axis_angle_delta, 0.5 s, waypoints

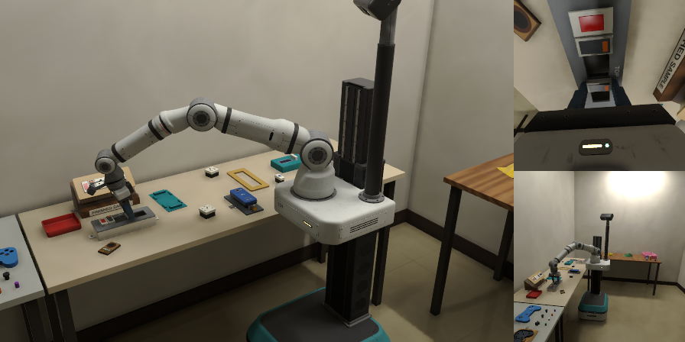R 622 -362 815, -24 -1 -97, 0 -100 1, 44. Base. Camera 1077 1235 1697, -49 -77 -41, -84 54 -1

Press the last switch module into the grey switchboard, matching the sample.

position: 0.0 0.1 0.2; gripper: 5.9
base: 0.0 0.0 0.0
